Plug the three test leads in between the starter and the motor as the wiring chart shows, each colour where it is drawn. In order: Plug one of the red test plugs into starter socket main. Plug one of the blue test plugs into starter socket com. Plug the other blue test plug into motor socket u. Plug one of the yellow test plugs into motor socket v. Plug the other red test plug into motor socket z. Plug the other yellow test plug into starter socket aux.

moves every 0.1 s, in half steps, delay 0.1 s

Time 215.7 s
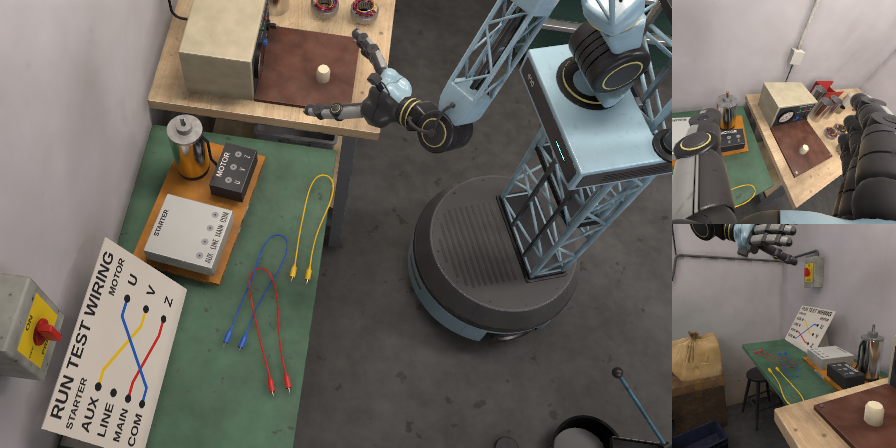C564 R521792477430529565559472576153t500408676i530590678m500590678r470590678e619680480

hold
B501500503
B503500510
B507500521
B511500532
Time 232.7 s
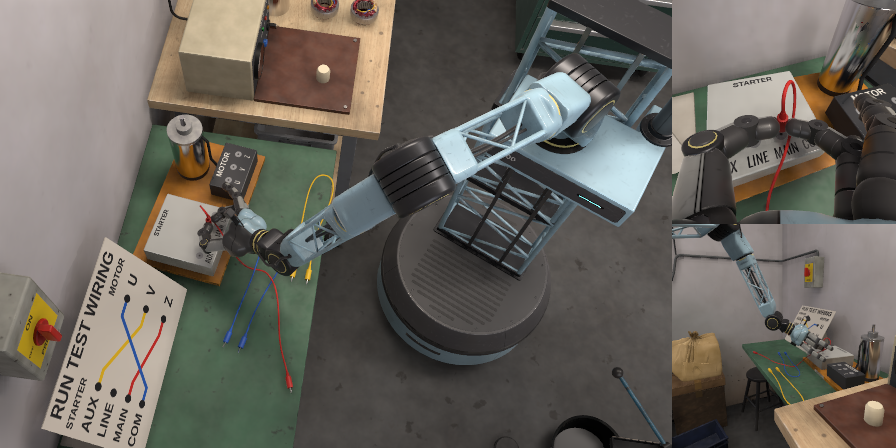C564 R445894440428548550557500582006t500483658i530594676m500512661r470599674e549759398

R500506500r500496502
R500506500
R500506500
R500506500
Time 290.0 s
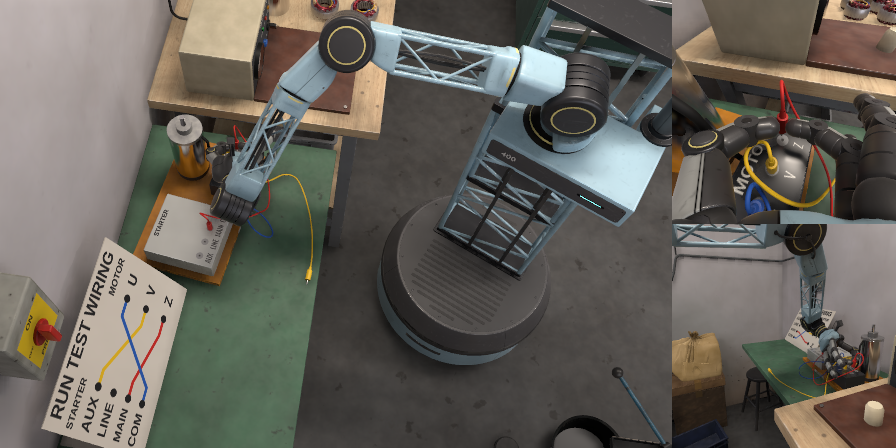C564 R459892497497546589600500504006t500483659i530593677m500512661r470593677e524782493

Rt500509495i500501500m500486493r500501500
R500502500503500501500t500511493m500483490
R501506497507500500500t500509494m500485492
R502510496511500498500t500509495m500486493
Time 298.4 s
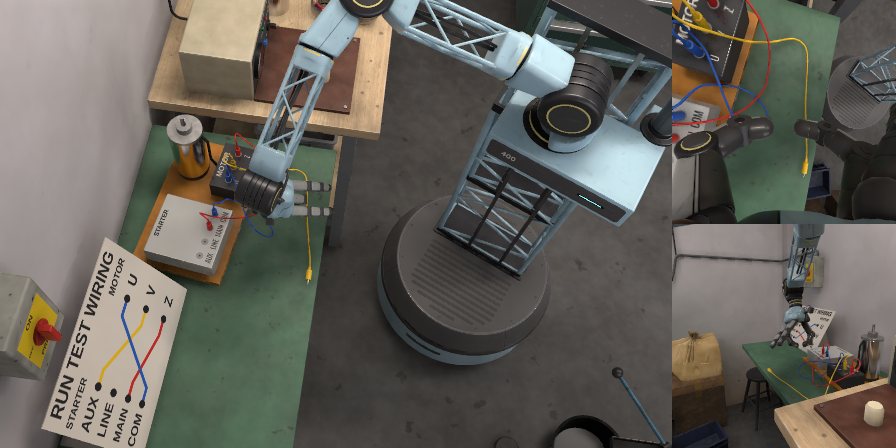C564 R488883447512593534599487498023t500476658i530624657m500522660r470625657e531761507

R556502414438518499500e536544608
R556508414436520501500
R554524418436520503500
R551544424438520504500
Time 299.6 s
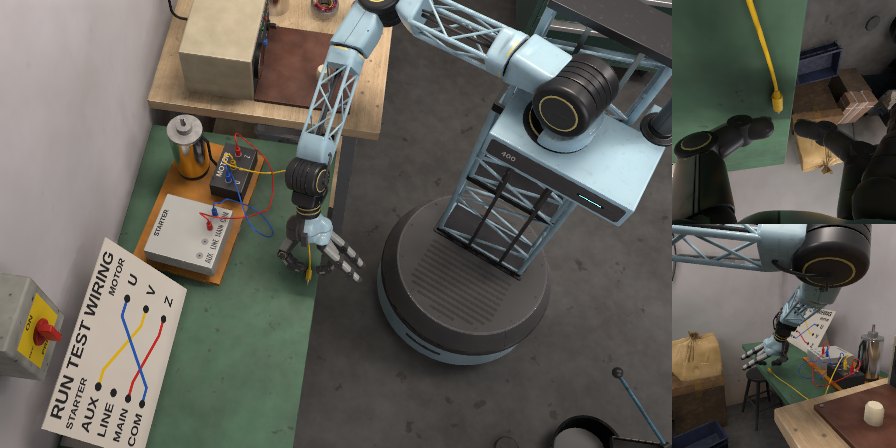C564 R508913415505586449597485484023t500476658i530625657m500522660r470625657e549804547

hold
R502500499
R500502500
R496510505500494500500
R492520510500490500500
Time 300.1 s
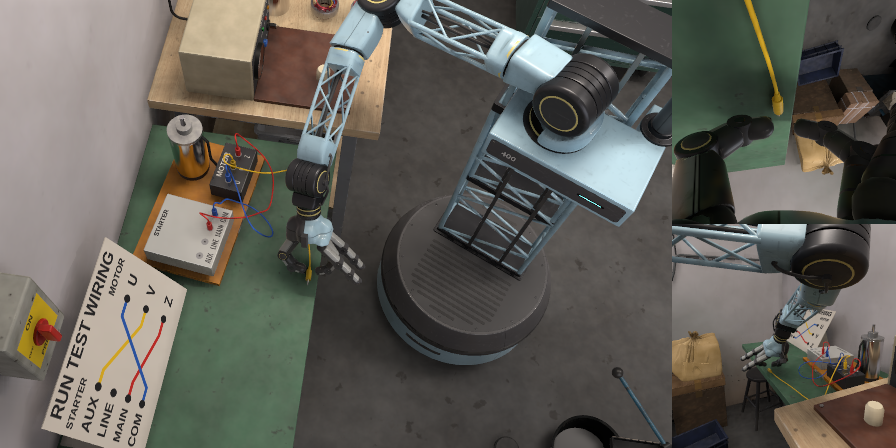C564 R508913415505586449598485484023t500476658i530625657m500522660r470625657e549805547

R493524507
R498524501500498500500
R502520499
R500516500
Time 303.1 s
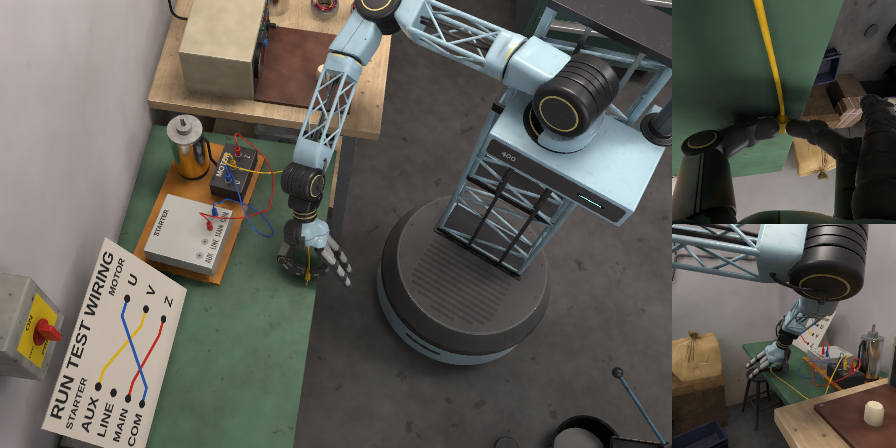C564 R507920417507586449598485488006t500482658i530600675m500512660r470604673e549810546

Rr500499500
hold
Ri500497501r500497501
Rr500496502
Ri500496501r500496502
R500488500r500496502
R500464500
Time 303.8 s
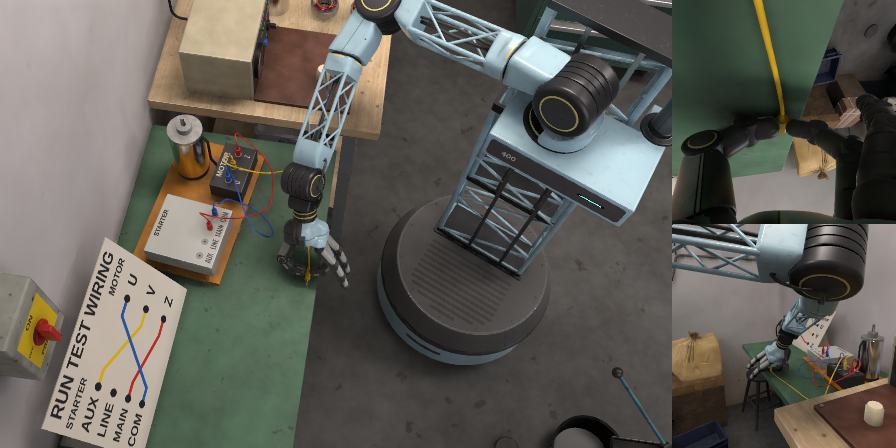C564 R507920417507586449598485488006t500482658i530595676m500512660r470598675e549810546

R497434499506496501500e494450502
R496406498515488502500e478420481
R489400498528478503500t500508496m500487493r500499500
R477410498542470506500t500509495m500485492
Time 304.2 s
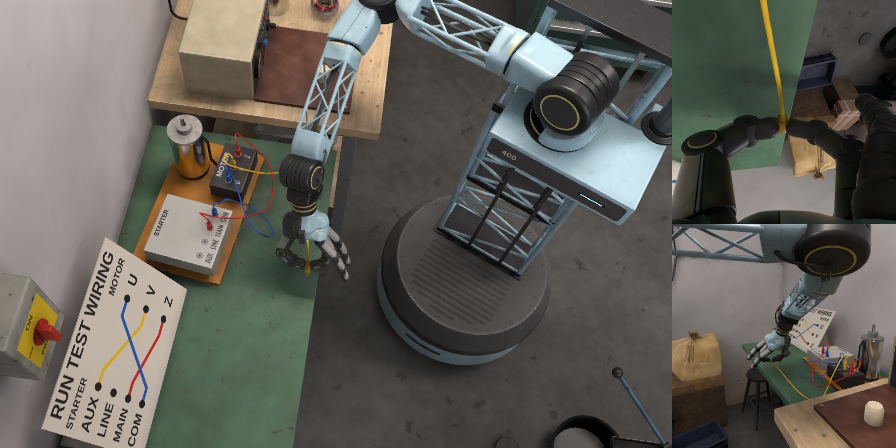C564 R507904417508589456599487493006t500482658i530594676m500512660r470596676e547800545

R465426497549464509500t500511494m500483490r500499500
R447436496553464511500t500512493m500481488
R437450498556464514500t500514492m500479487e448414360
R426466500556464517500m500479486e455434353
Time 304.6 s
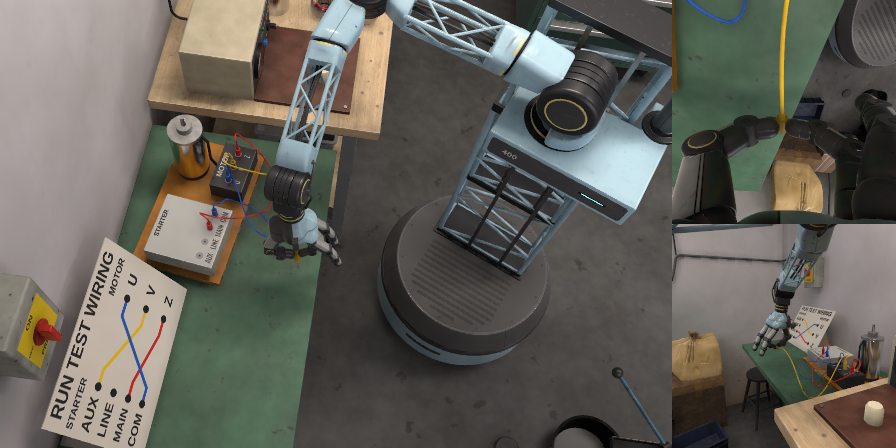C564 R498889417508599490599494514006t500482658i530594676m500511661r470595676e535775525

R422482500556466517500e463452353
R418488502556468521500
R418498502556468524500
R418502502555468526500
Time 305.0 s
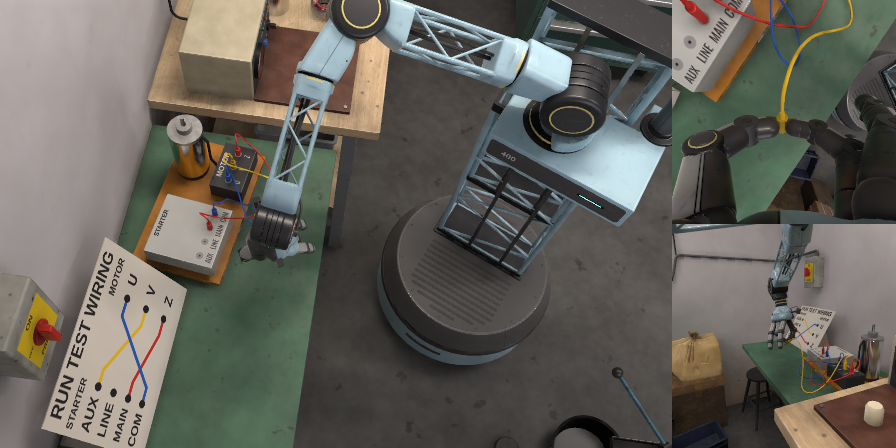C564 R481886419492595529593497536006t500483659i530594676m500511661r470594676e527764495

R419504504555470531500
R418504505553472535500e491518375
R417504504552474536500
R414506507550474537500
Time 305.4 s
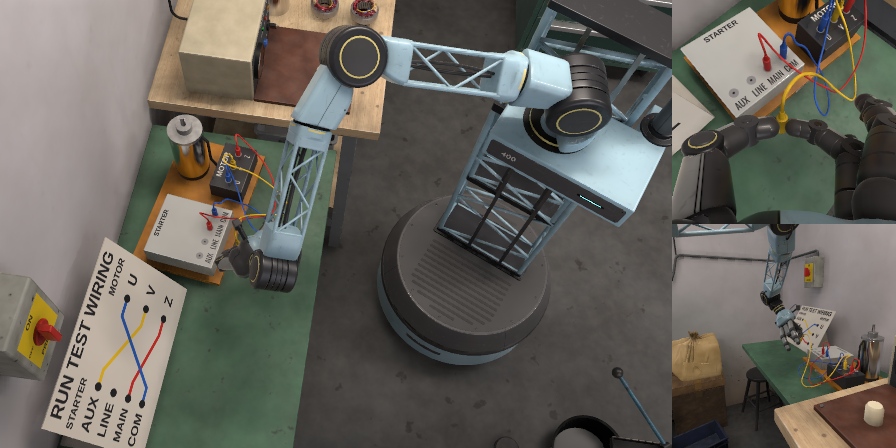C564 R463886420465575557584498554006t500482659i530594676m500511661r470595676e525764468

R413510506544476536500
R416516506533482529500
R426522507520490520500
R448530507510494512500
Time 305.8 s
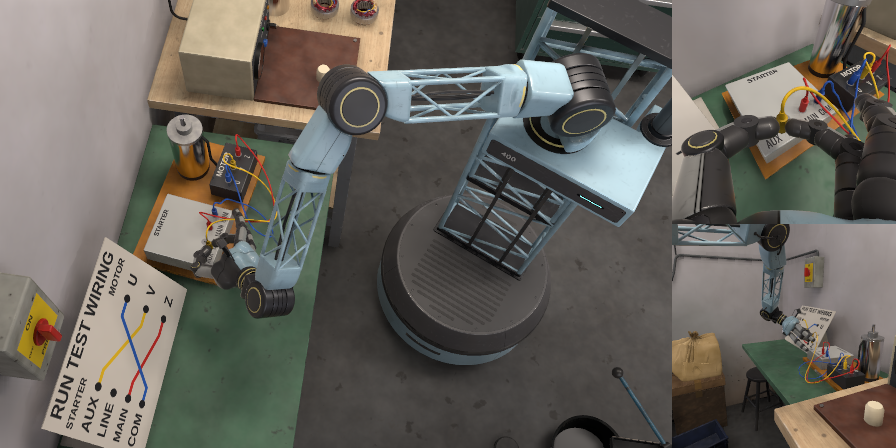C564 R445888422444548567576499564006t500482659i530594676m500511661r470595676e524773449

R470530505
R487516501
Rt500513492i500500501m500481488
R500500500t500509494i500498501m500486492r500498501
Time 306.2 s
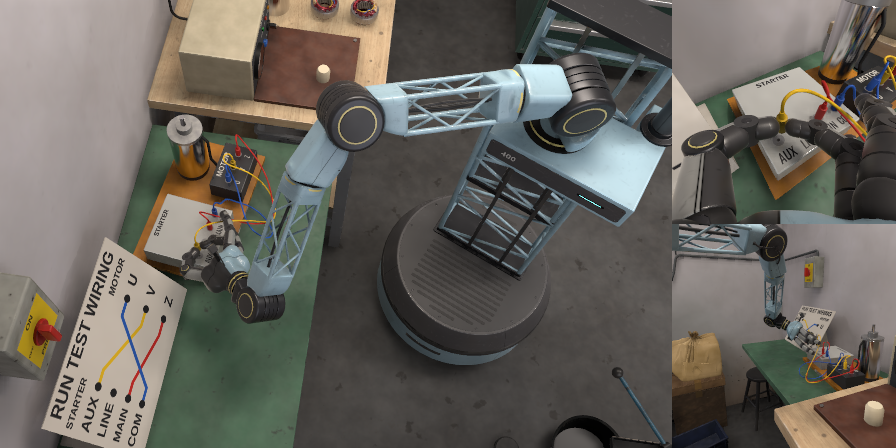C564 R439893422441544568575500566006t500482659i530594676m500511661r470595676e524781445

Rt500507495m500490494
R500502500i500499500r500499500
R501504497
R503506493r500501500
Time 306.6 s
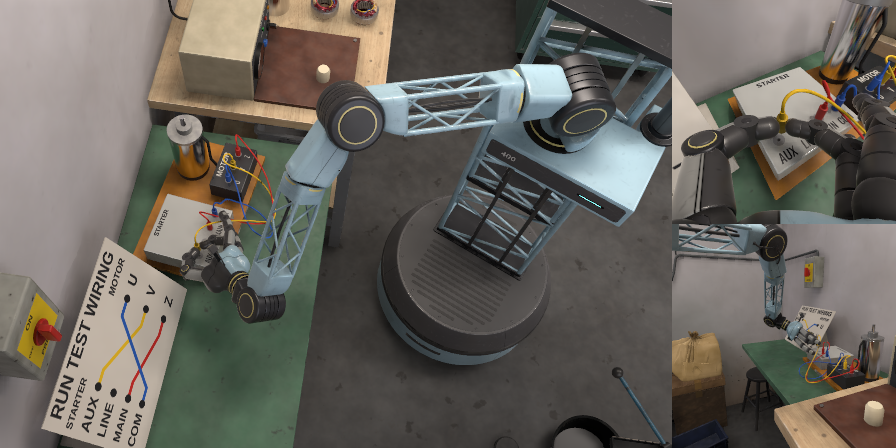C564 R439893422441544568575500566006t500483658i530593677m500512661r470593677e524781445

R502506492501500502500
R501506494
R501508497
R500508500
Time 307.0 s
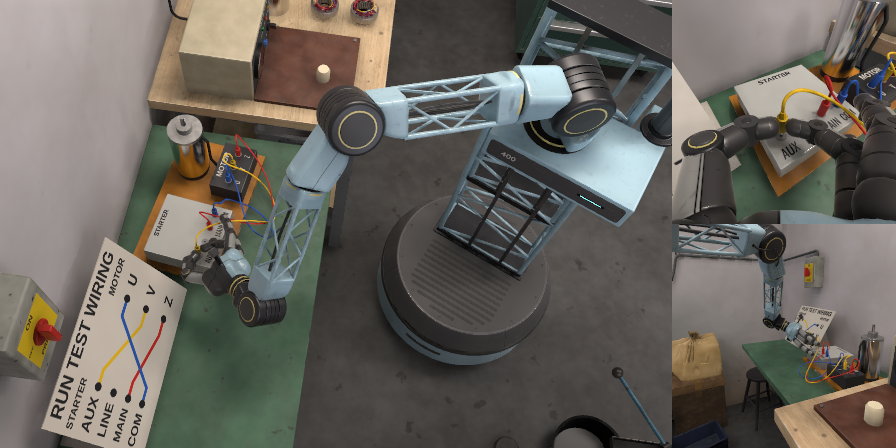C564 R439894421440543568575500566006t500483658i530593676m500512661r470594677e524783444

R500508500
R502506499
R502506499
R500506500
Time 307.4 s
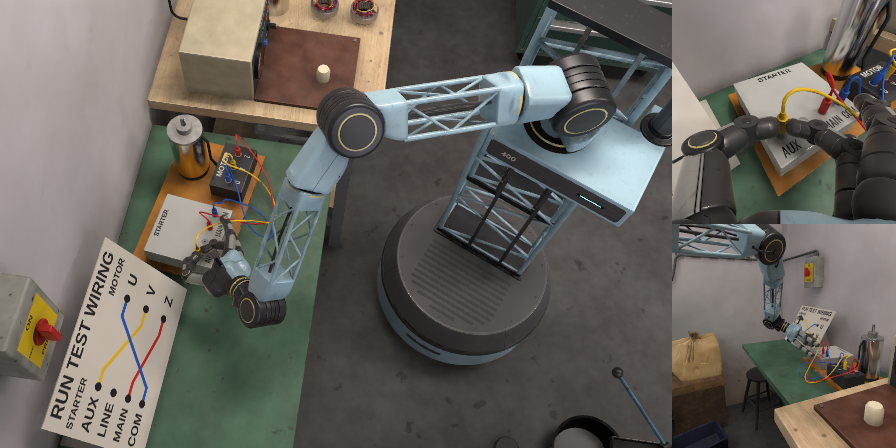C564 R439896421440543568575500566006t500483658i530593676m500512661r470594677e524784443

hold
Rt500508495i500501500m500488493r500501499
Rt500509494m500486491
Rt500510493m500484490
R500504500t500512492m500481488
R501512502t500514492m500479487
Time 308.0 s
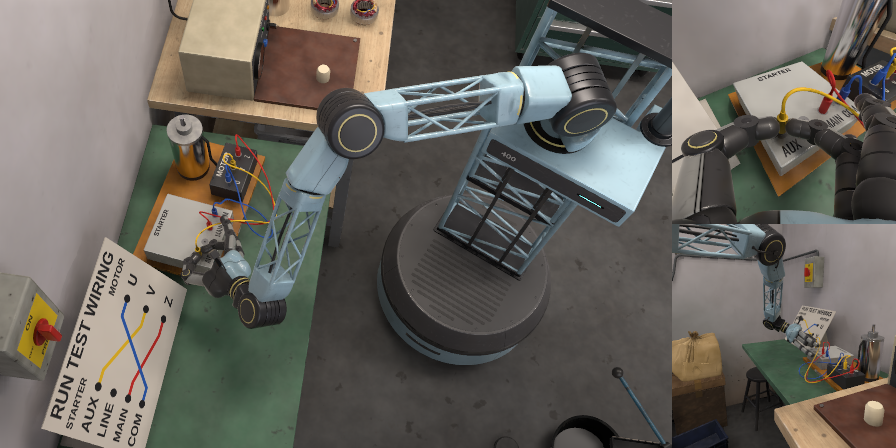C564 R439896421440543568575500566006t500483658i530595676m500512661r470595676e524785443

R500516500
R500514500m500479486
R500514500
R501516502
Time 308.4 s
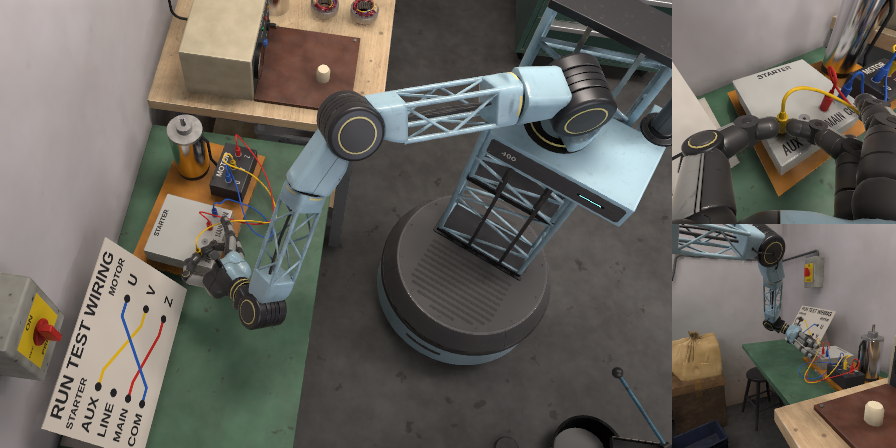C564 R439898421440543568575501566006t500483658i530594676m500512661r470595676e524786443

hold
R501510502
hold
R498510501
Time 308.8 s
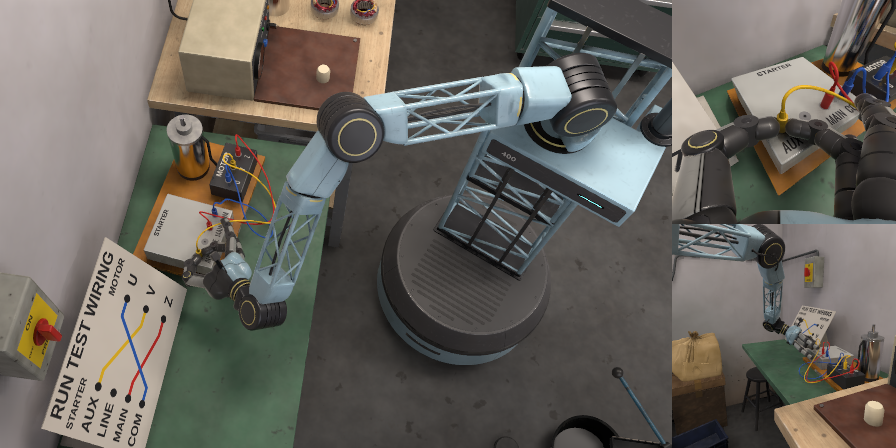C564 R440899421440543568575501566006t500483659i530594676m500512661r470595676e524787442

hold
hold
Rt500508495m500488493
R501508502t500501500m500498500
R501506502t500499500m500501500
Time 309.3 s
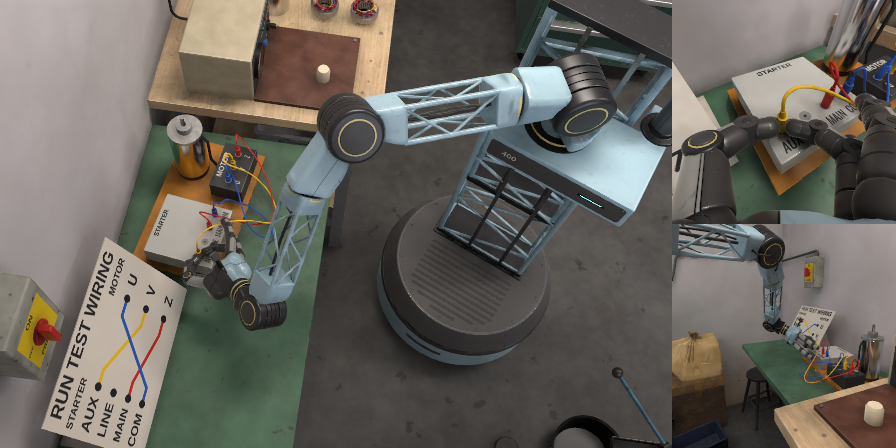C564 R439899421440543568575501566006t500483658i530594676m500512661r470595676e524787442

hold
R499498503500502500500t500498500m500502500
R498494501m500502500
R500484500t500495500m500505500
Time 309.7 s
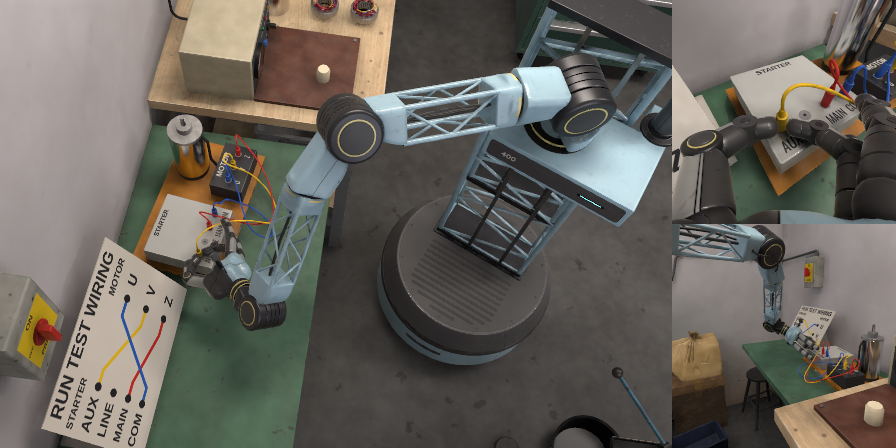C564 R439900421441543568576500565009t500481659i530594676m500513661r470595676e524788442

R502470499t500492499i500515492m500509499r500514493
R502452499t500495499i500517491r500520489
R502440496t500498500i500520488m500505500r500520488
R508438490i500516489r500516489
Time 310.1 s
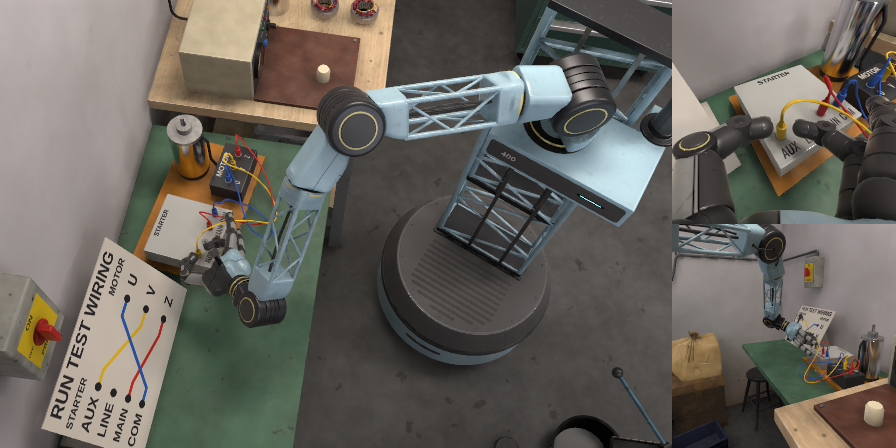C564 R440892421441543568576500565023t500475658i530608669m500521660r470610668e524783443

R510442486t500501500i500513490r500511491
R508466490
R503488498i500504496r500504497
R500500500
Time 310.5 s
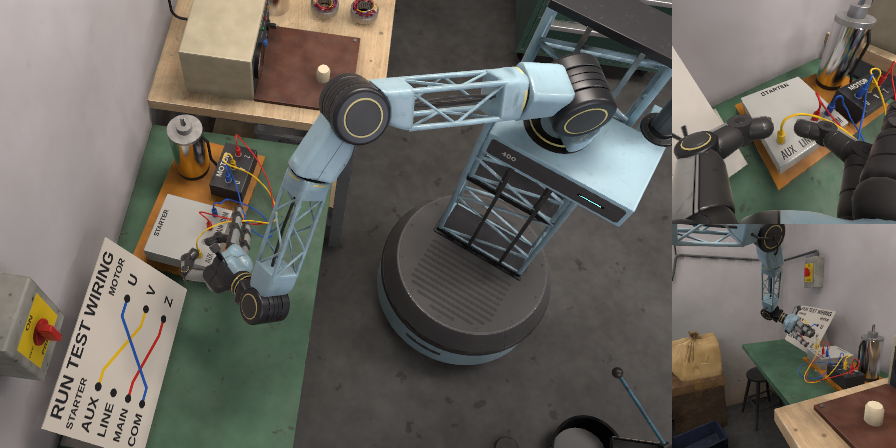C564 R442883418441543568576500565023t500476658i530623658m500522660r470623658e525774444

hold
R502496499t500498500m500502500
R508478495t500495500m500505500
R519456488499498498500t500491500m500508500
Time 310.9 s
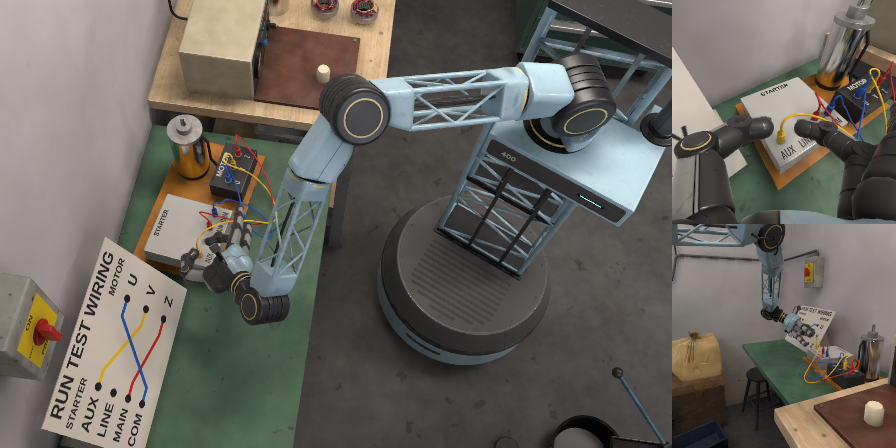C564 R442882418441543568576500565024t500475658i530624657m500523660r470625657e525774444

R539442482497486495500t500489501m500510500
R557440485494474490500t500488504m500511504e514404548
R570452491491466487500t500488510m500511510e518400565
R577468498490462485500t500488514m500512514e522404571
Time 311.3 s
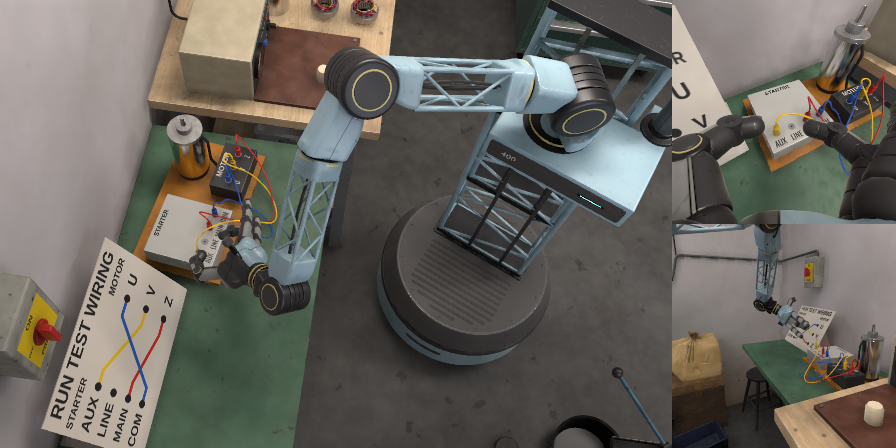C564 R451871415435548558566499575048t500463660i530624657m500535663r470625657e528759449

R583480499489460483500t500488514m500511513e526412574
R581484500489460483500t500490509m500510508e528420573
R575488502492464484500e528434565
R567490500493468485500t500496501m500502501
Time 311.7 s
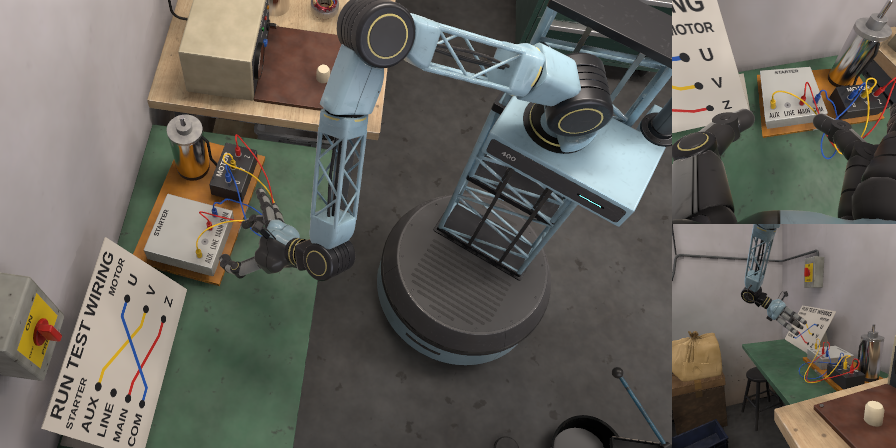C564 R467866414427559534542499591078t500449676i530624657m500549678r470625657e533741463

R556492498494478490500t500499499
R544492498496488493500t500501499
R524498501
Rt500501500
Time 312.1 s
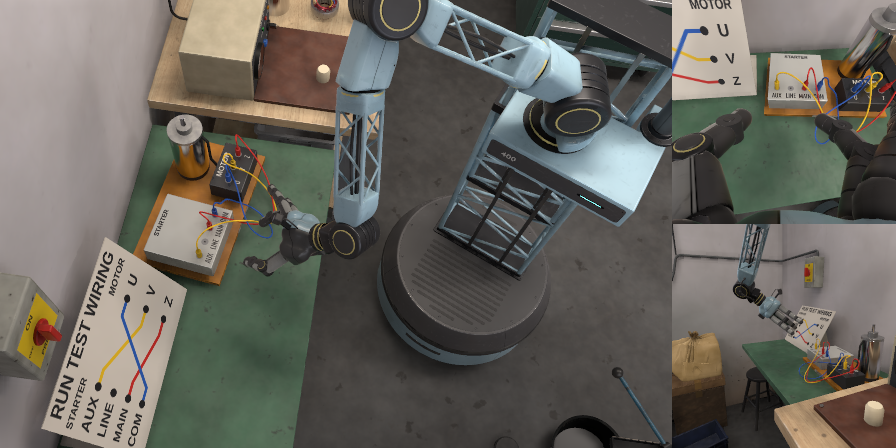C564 R478865414426564522528500596081t500447676i530624657m500550678r470625657e537732471

R500502500
hold
hold
hold
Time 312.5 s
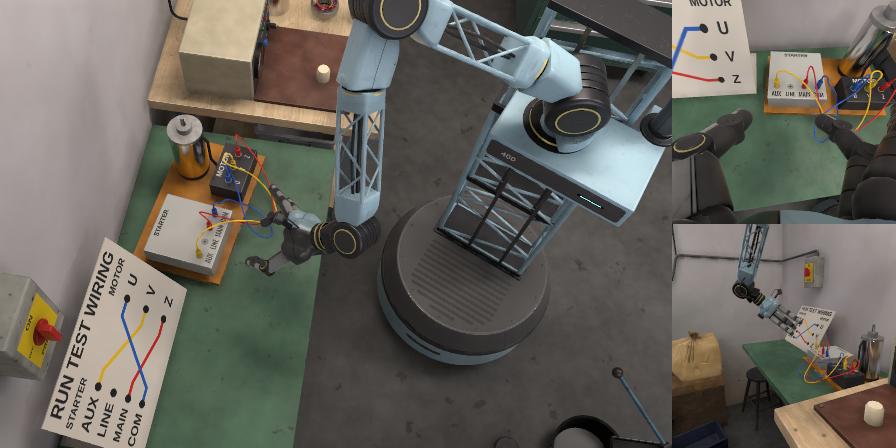C564 R479865414427564522529500596080t500447676i530624657m500550678r470625657e538731472

hold
hold
hold
hold
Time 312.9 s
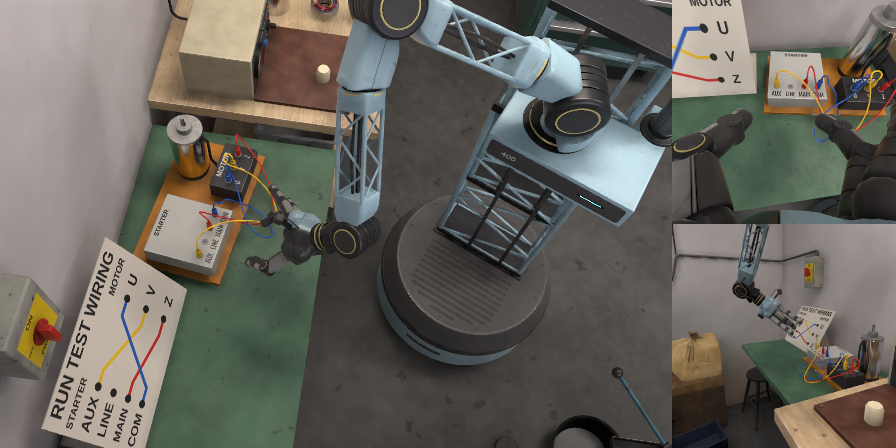C564 R479865414427564522529500596080t500447676i530624657m500550678r470625657e538731472

hold
